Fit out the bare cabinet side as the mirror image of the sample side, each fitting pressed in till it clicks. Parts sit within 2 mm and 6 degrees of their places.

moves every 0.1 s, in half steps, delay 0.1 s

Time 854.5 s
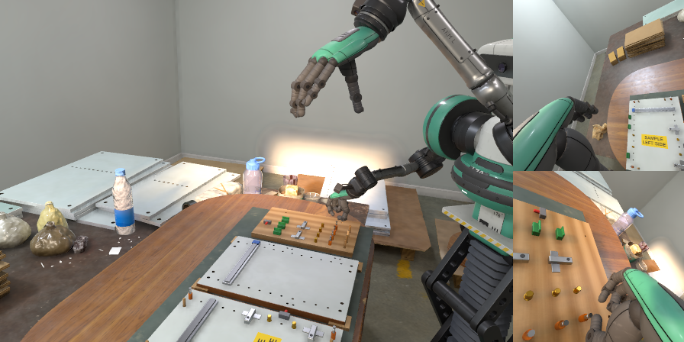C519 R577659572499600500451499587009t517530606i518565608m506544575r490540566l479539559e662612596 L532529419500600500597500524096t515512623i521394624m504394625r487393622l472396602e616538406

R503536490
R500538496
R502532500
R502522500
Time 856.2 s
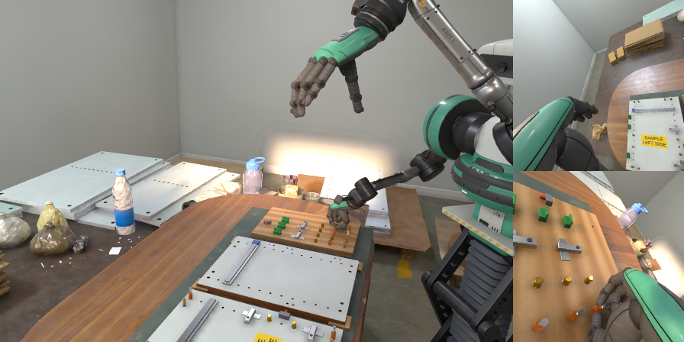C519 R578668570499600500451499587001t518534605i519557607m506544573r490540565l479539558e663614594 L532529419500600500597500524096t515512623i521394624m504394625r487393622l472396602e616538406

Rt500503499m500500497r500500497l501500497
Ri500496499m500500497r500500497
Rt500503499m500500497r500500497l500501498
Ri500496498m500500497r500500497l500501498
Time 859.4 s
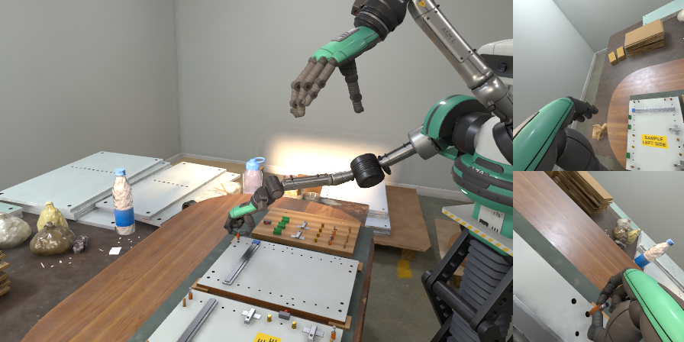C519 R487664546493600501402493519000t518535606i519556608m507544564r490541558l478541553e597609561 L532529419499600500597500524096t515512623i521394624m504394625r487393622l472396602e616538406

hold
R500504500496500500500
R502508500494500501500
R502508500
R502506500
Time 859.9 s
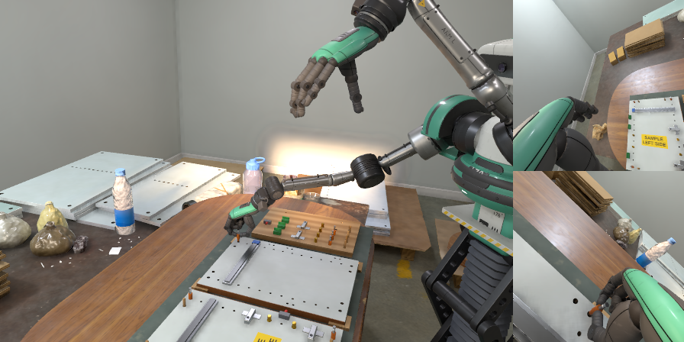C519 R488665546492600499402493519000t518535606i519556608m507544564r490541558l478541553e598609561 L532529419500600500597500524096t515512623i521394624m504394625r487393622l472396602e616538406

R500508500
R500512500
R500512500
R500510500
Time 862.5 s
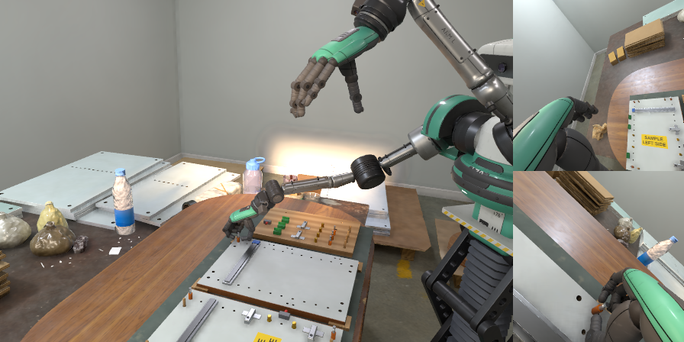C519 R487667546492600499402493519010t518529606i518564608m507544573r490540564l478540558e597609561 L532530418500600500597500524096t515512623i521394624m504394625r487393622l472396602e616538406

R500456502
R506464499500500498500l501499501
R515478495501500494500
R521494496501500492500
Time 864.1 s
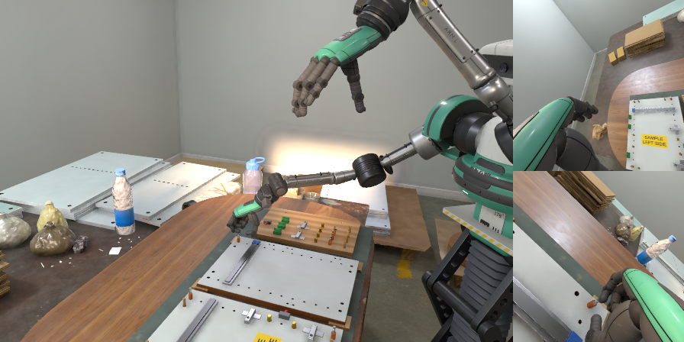C519 R492663545496600499402496519009t518529606i518562603m507544574r490540566l479539559e599610564 L533529418499600501597501524096t515512623i521394624m504394625r487393622l472396602e616538406

Ri498505507
Ri498505508
Ri498506509
Ri498507510
R508538503i498508510
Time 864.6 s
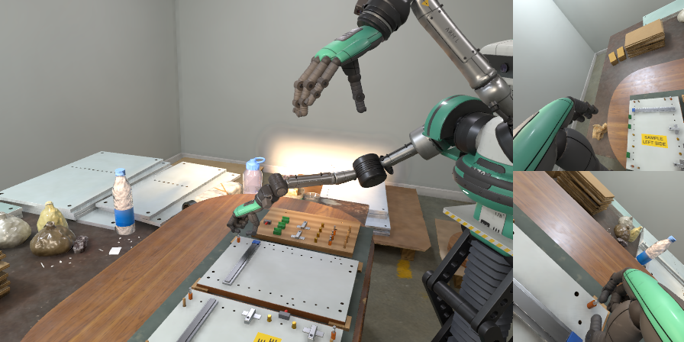C519 R492662545495600499402495519008t518529606i518562604m507544574r490540566l479539559e599610564 L533529418499600501597501524096t515512623i521394624m504394625r487393622l472396602e616538406

R506526503i498509510
R504514502
R500506502i498508508
R498500502
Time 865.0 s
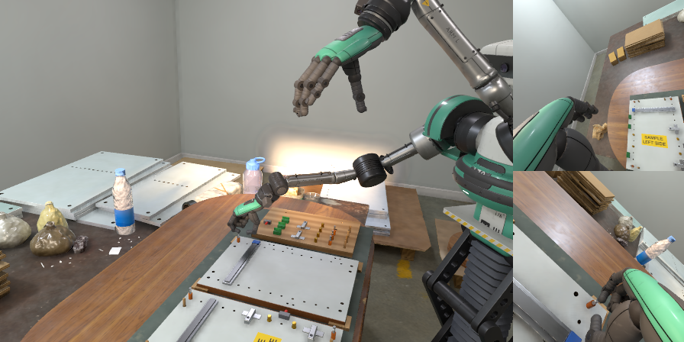C519 R492661545496600499402497519009t518529606i518563609m507544574r490540566l479539559e599609564 L533529418499600501597501524096t515512623i521394624m504394625r487393622l472396602e616538406

R498498502i498509505
R500496502t500501500i498508504
R506490503500498498500i499505502
R514480505500494498500i500499498
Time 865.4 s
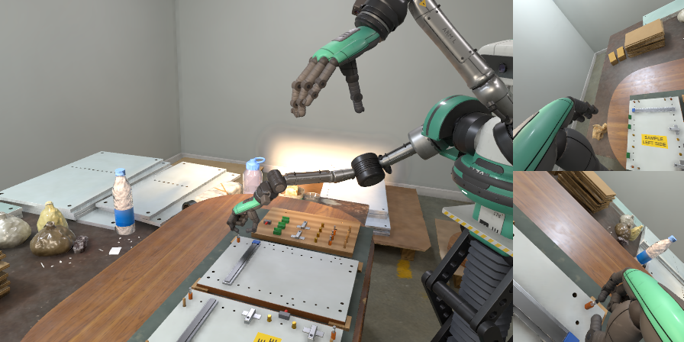C519 R492660545498600500402498519012t518530606i516570614m507544574r490540566l479539559e599609565 L532529418499600500597500524096t515512623i521394624m504394625r487393622l472396602e616538406

R537470512500488500500i501494495
R563470517500482500500i501494495
R590474524500478500500i501496497
R604478527500474500500e580492601
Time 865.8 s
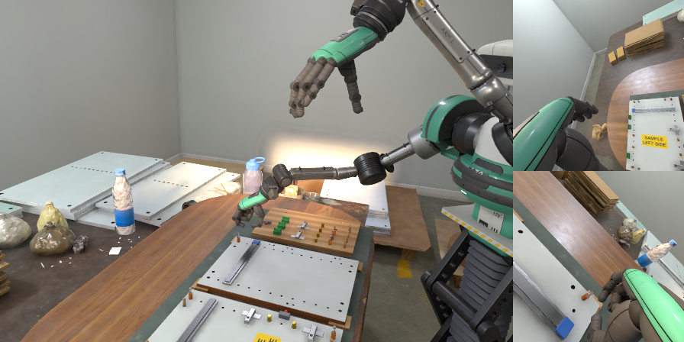C519 R501655547498600500400498510009t518530606i517565609m507544574r490540566l479539559e608611577 L532530418500600501597500524096t515512623i521394624m504394625r487393622l472396602e616538406

R612482528500472500500
R614484528500472498500
R616486528500472498500
R611488530500472498500
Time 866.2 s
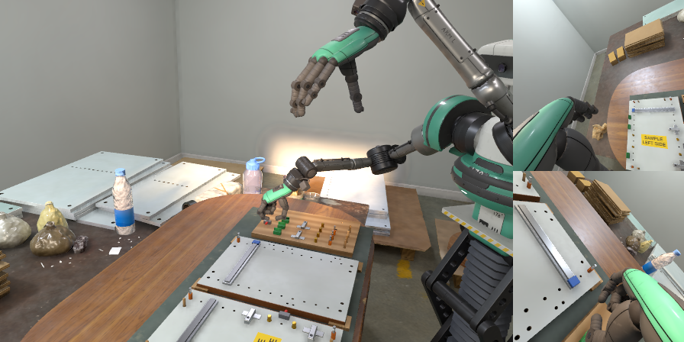C519 R520652552498600501400498493008t518530606i518564608m507544574r490540566l479539559e621607593 L532529419500600501597500524096t515512623i521394624m504394625r487393622l472396602e616538406

R596492524498476498500e564396579
R581496519498480498500e548404557
R573498514498482498500e555452532
R583506515500478498500e587512511
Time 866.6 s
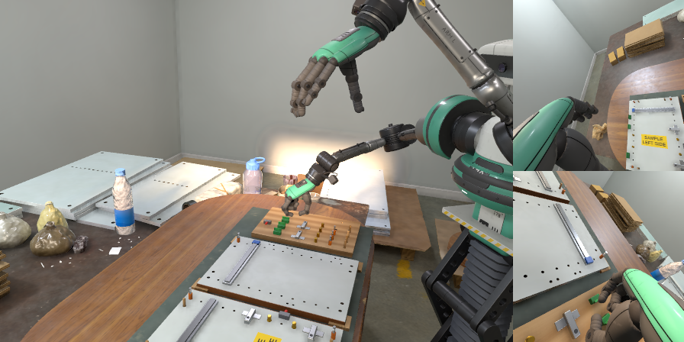C519 R542650557498600500403498475008t518530606i518564608m507544574r490540566l479539559e638587610 L532529419499600500597500524096t515512623i521394624m504394625r487393622l472396602e616538406

R600510523500476498500e617534500
R611512530500474498500e632532490
R615514530502472498500e638536472
R616516528502472500500e638544450
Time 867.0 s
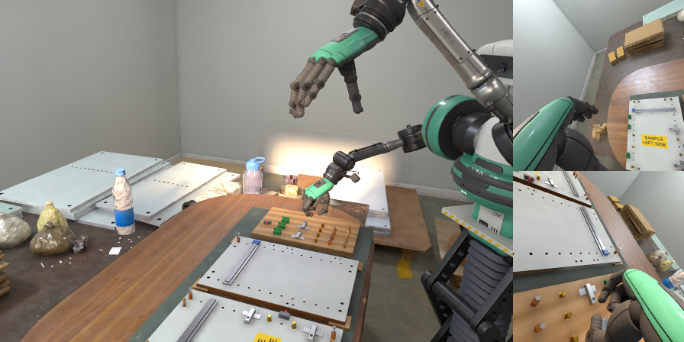C519 R558652560498600500408498461008t518530606i518564608m507544574r490540566l479539559e656593609 L532530418500600501597500524096t515512623i521394624m504394625r487393622l472396602e616538406

R614522524500472498500e631544435
R600528521500474498500e610538431
R583532515500478498500e583532434
R555534508500484498500e552528449
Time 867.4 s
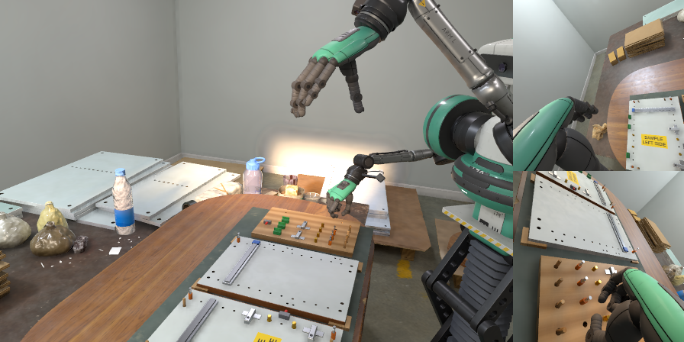C519 R580655565498600500417498444008t518530606i518564608m507544574r490540566l479539559e682601598 L532529419500600501597500524096t515512623i521394624m504394625r487393622l472396602e616538406

R530532503500488498500e522524466
R510522501
hold
hold
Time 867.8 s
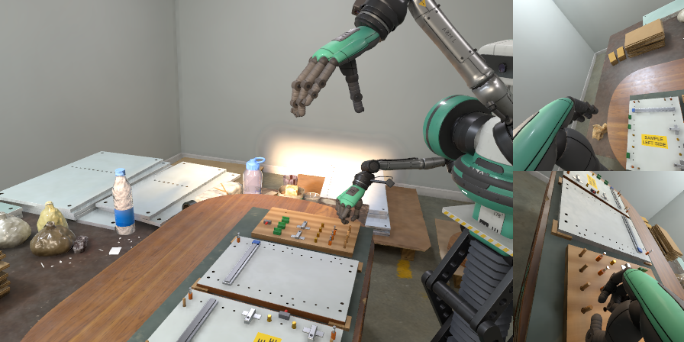C519 R588661567498600501422499437008t518530606i518564608m507544574r490540566l479539559e689605590 L532529419499600500597500524096t515512623i521394624m504394625r487393622l472396602e616538406

hold
hold
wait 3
R498498500
hold
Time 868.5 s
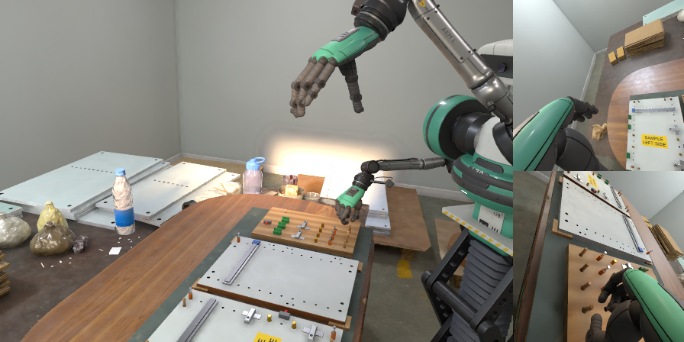C519 R588661567498600501422499437008t518530606i518564608m507544574r490540566l479539559e689605590 L532529419500600500597500524096t515512623i521394624m504394625r487393622l472396602e616538406

hold
hold
R503506492498498500500e501508492
R503514486498496498500e500518484
R503518488e500522480
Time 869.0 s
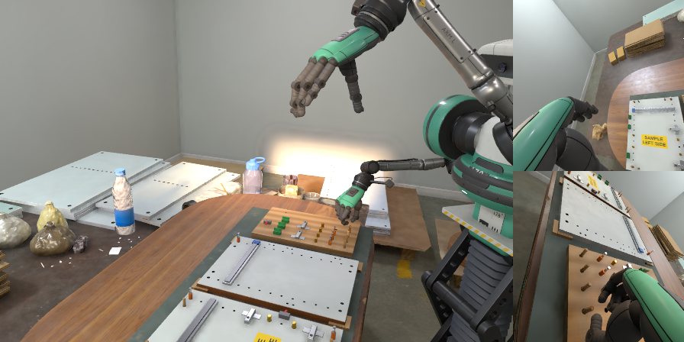C519 R588662566499600500423499436008t518530606i518564608m507544574r490540566l479539559e689607589 L532529419499600500597500524096t515512623i521394624m504394625r487393622l472396602e616538406

R501518494e500522480
R500516498498500500500
R500512500
hold
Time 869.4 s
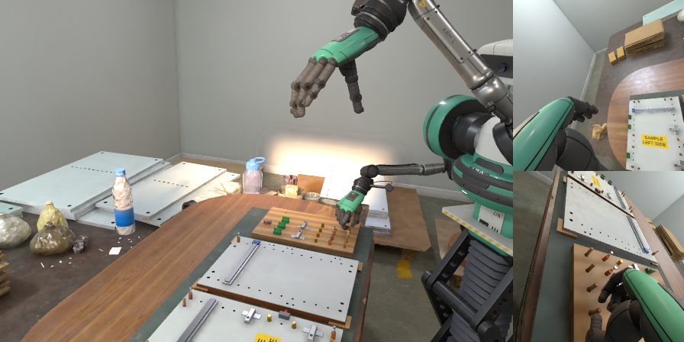C519 R588666565499600499423499436008t518530606i518564608m507544574r490540566l479539559e689610586 L532529418500600500597500524096t515512623i521394624m504394625r487393622l472396602e616538406

hold
hold
Rt500503500i501495500
hold
R500500500t500503500i501495500
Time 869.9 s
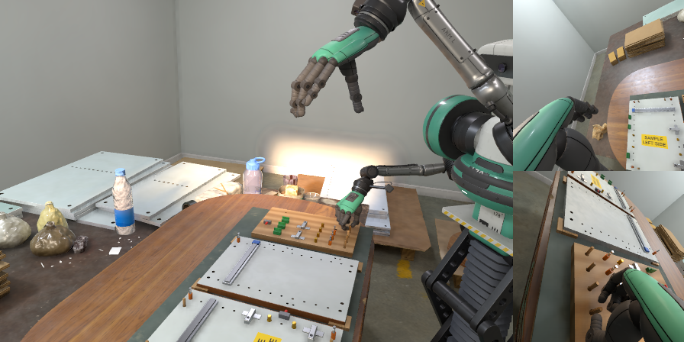C519 R588666565499600499423499436007t518531606i518563608m507544574r490540566l479539559e689610586 L532529419499600500597500524096t515512623i521394624m504394625r487393622l472396602e616538406

Rt500503500i500495500
Ri500495500
Rt500503500i500495500
Rt500503500i501495499
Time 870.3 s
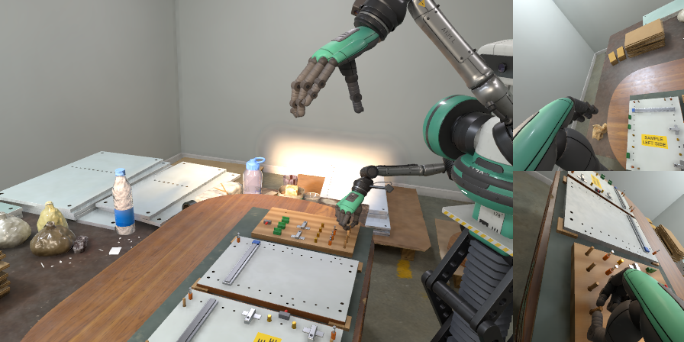C519 R588666565499600499423499436000t518535606i519556608m507544574r490540566l479539559e689610586 L532529419500600500597500524096t515512623i521394624m504394625r487393622l472396602e616538406

Rt500500499i500498498
Rt501501498i501497497m500500497r500500497l500500498
hold
Rt501504499i501496499m500500497r500500497l501500497
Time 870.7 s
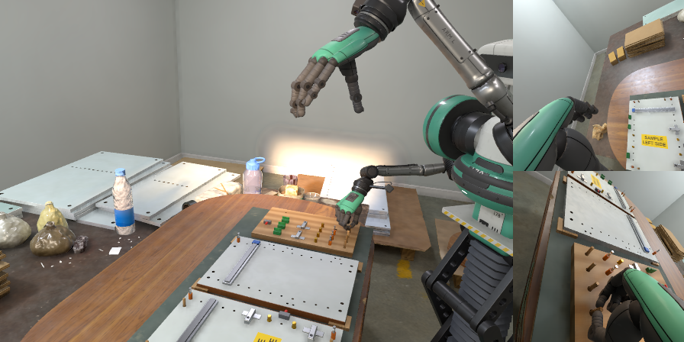C519 R588666565499600499423499436000t518535606i519554607m507544572r490540565l478539558e689610586 L532529419500600500597500524096t515512623i521394624m504394625r487393622l472396602e616538406

Rt500504499m500500497r500500497
Rm500500497l501501498
Rm500500497r500500497l500500498
Ri500496498m500500497l500500498
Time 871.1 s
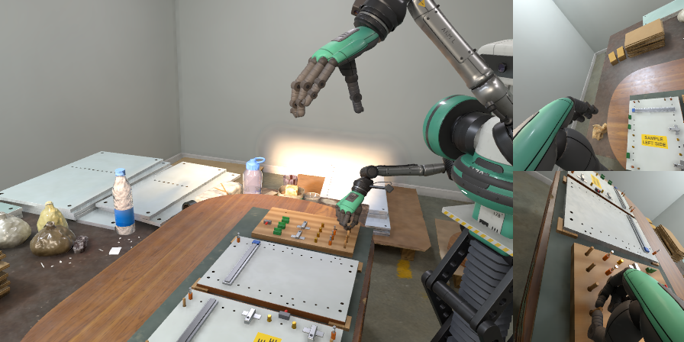C519 R588666565499600499423499436000t518535606i519554608m507544568r490540561l479540555e689610586 L532529418500600500597500524096t515512623i521394624m504394625r487393622l472396602e616538406

R500498500m500500497r500501498l500501498
R500488500
R500472500
R498448500500502500500m500501499r500501498l500501499
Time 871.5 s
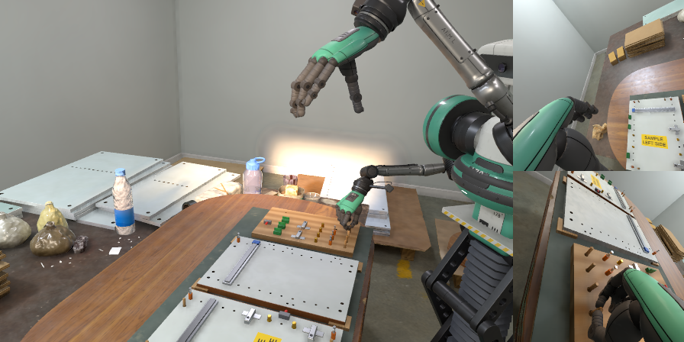C519 R588665565499600499423499436000t518535606i519554608m507544565r490541559l479541553e689610586 L532529419500600500597500524096t515512623i521394624m504394625r487393622l472396602e616538406

R486432499500506500500
R455434489500512502500
R420450479500516502500
R396466473500520502500
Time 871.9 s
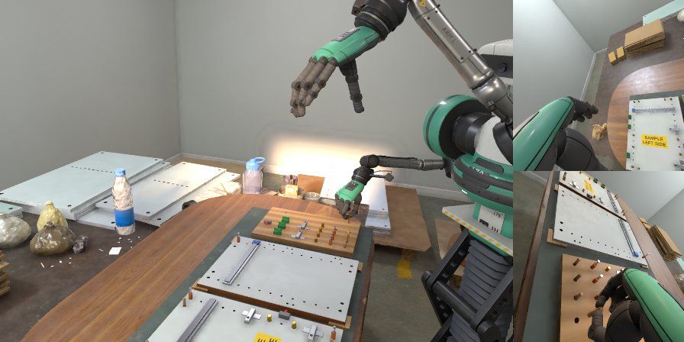C519 R583652564498600499420498440000t518535606i519554608m507545564r490542558l478542552e682611590 L532529418499600500597500524096t515512623i521394624m504394625r487393622l472396602e616538406

R389478470500520502500
R387482470500520502500
R389484470500520504500
R390486470500522504500
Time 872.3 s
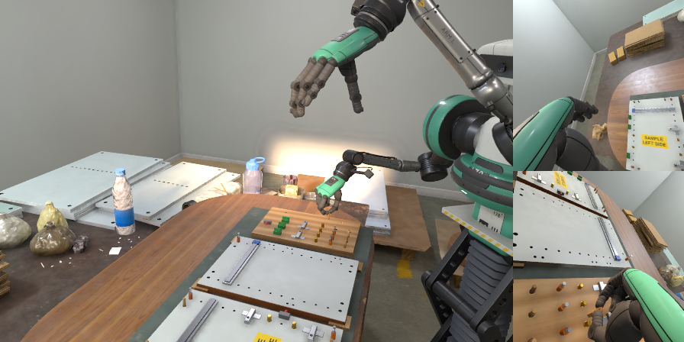C519 R563648559498600499413498450000t518535606i519554608m507545564r490542558l478542552e665615593 L532530419500600500597500524096t515512623i521394624m504394625r487393622l472396602e616538406

R391488468500522504500
R389492468500522504500
R387496468500520504500
R387502466500520504500
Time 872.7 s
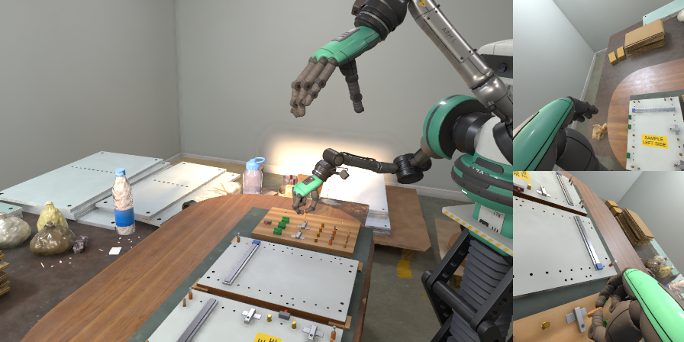C519 R539646552496600500406496466000t518535606i519554608m507545564r490542557l478542552e637617590 L532529419499600500597500524096t515512623i521394624m504394625r487393622l472396602e616538406

R389506466500520504500
R391512464500520504500
R391514464500520504500
R391516464500520504500
